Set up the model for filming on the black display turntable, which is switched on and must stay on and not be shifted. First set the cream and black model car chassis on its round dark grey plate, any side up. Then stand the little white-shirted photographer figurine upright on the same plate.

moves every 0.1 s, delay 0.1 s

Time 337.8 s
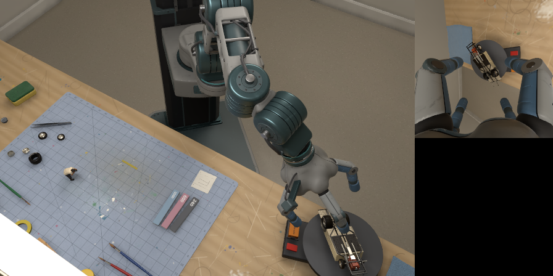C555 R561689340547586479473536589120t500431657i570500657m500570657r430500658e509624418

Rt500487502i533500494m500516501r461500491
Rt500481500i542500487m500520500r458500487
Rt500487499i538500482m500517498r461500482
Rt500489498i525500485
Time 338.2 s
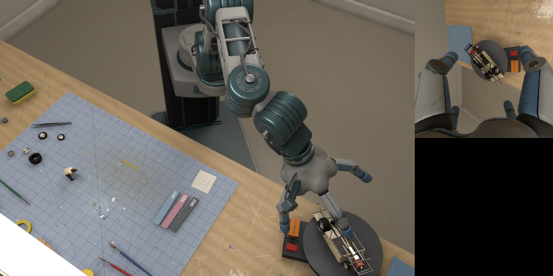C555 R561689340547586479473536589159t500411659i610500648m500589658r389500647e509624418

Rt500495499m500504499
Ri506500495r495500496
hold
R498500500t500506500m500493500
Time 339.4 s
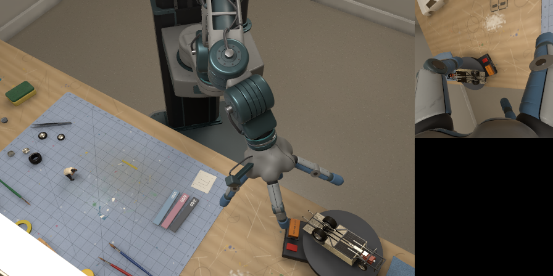C555 R536693346529591470513527595118t500432658i624500638m500569658r376500638e506618432

R459506513509540504500t500511500m500488500
R458506512510539502500t500511500m500488500
R458506512510540501500t500512500m500488500
R458506511510540500500t500512500m500488500e504501497
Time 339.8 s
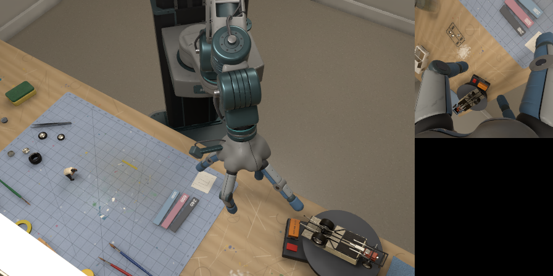C555 R515696352507596473569515571088t500447658i624500638m500554658r376500638e508617440

R458506511509540498500t500512500m500488500
R458506511508540496500t500513500m500488500
R457506511508539495500t500513500m500487500
R457506511507539494500t500513500m500487500
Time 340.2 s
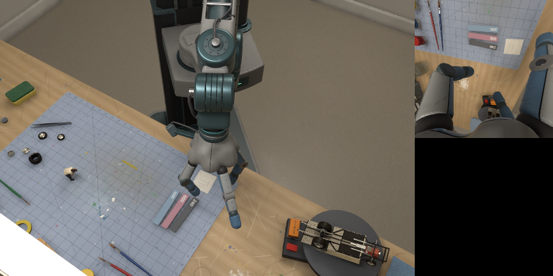C555 R497698357499599484597504522058t500463658i624500638m500540658r376500638e506617438

R457506511506539493500t500506500m500488500
R457506512505539492500t500506500m500494500
R457506512503539492500t500502499m500498499
R457506512502539492500t500506498i499500501m500494498r501500501
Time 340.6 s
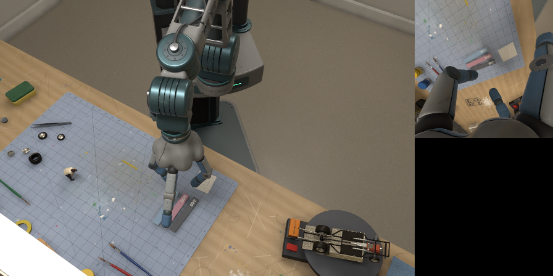C555 R479701362503599490593494464040t500471658i624500638m500530658r376500638e499618435

R457506512500539491500t500501500i501500500m500498500r500500499
R456507512499539491500
R456506513498540493500r499500499
R457506513498540495500
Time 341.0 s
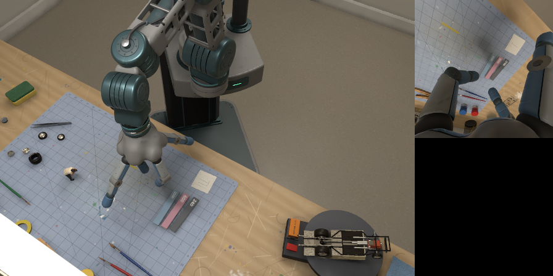C555 R461704367508599486556484419036t500472658i625500637m500528658r376500638e491618435

R458506513499541498500
R457507513500541499500
R456507513500541500500
R454508513500540501500
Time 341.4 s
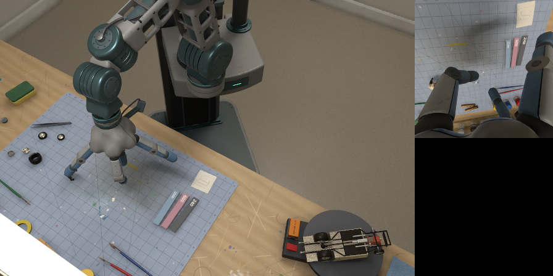C555 R445706372502598482507482402037t500472658i625500638m500528658r376500638e487618436

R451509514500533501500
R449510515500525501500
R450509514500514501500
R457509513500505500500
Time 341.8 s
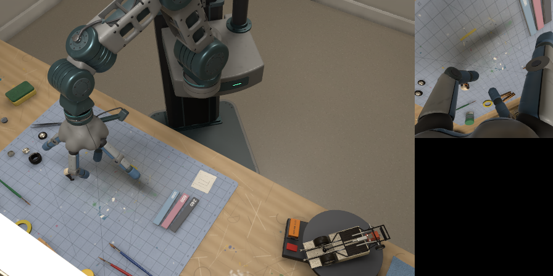C555 R421711379493598483463482409037t500472658i625500638m500528658r376500638e476620433

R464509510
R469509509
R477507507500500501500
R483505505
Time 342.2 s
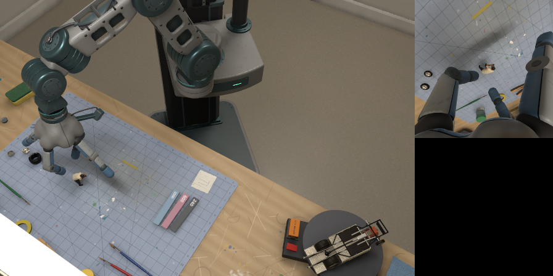C555 R407714382494598483462482409037t500472658i625500638m500528658r376500638e465622432

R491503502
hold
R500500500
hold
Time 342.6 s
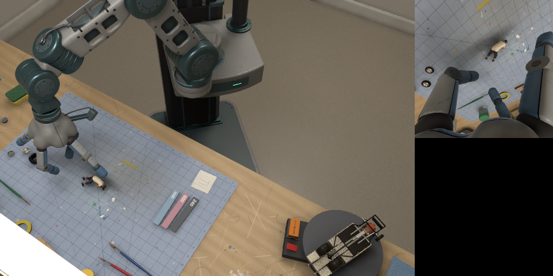C555 R405715383493598483462482409037t500472658i625500638m500528658r376500638e464623432

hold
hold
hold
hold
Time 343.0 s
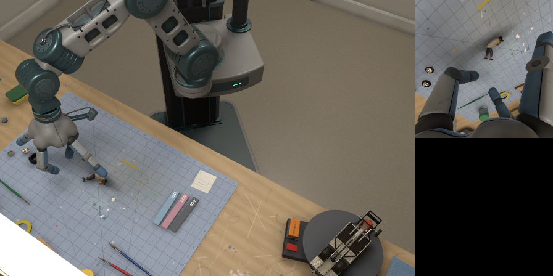C555 R405715383493598483462482409037t500472658i625500638m500528658r376500638e464623432

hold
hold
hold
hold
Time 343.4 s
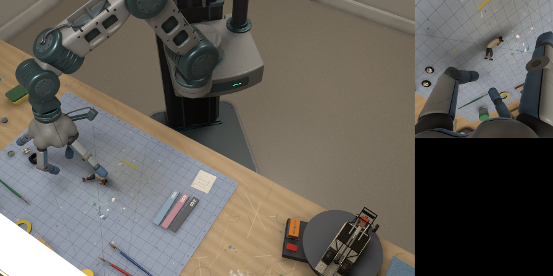C555 R405715383493598483462482409037t500472658i625500638m500528658r376500638e464623432

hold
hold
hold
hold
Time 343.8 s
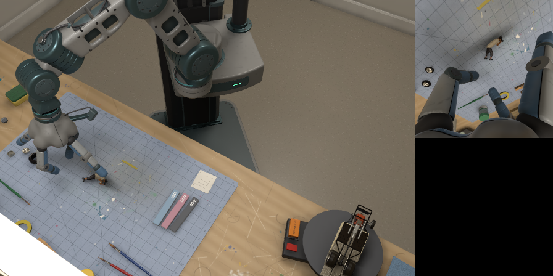C555 R405715383493598483462482409037t500472658i625500638m500528658r376500638e464623432

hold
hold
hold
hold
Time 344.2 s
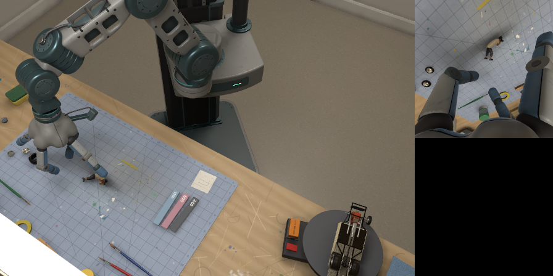C555 R405715383493598483462482409037t500472658i625500638m500528658r376500638e464623432

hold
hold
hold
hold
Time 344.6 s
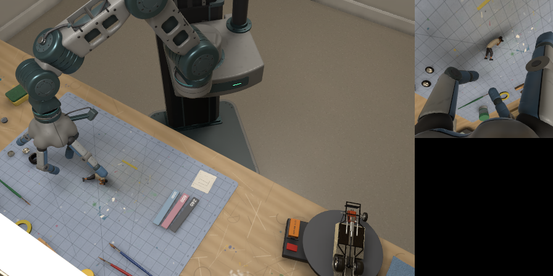C555 R405715383493598483462482409037t500472658i625500638m500528658r376500638e464623432

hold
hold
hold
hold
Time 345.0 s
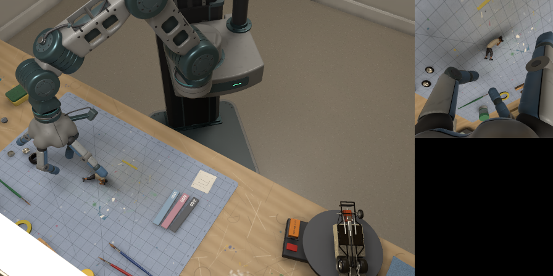C555 R405715383493598483462482409037t500472658i625500638m500528658r376500638e464623432

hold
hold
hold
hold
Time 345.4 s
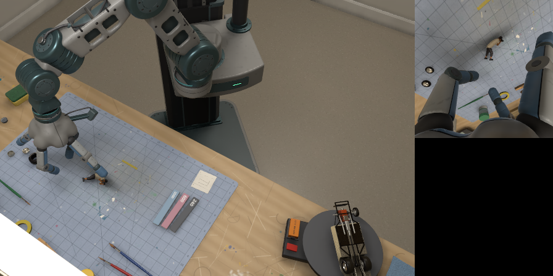C555 R405715383493598483462482409037t500472658i625500638m500528658r376500638e464623432

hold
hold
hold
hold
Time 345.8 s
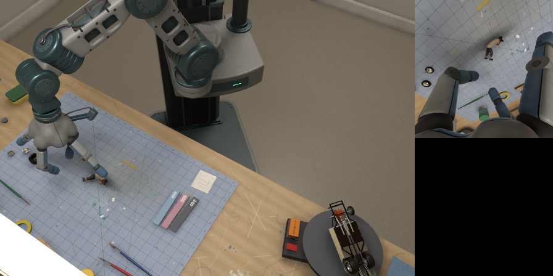C555 R405715383493598483462482409037t500472658i625500638m500528658r376500638e464623432

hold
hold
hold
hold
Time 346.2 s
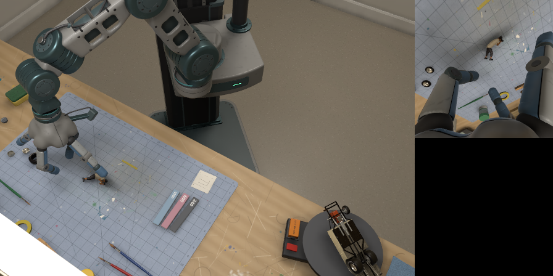C555 R405715383493598483462482409037t500472658i625500638m500528658r376500638e464623432

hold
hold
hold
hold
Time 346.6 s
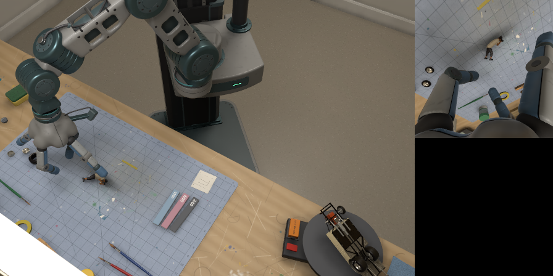C555 R405715383493598483462482409037t500472658i625500638m500528658r376500638e464623432

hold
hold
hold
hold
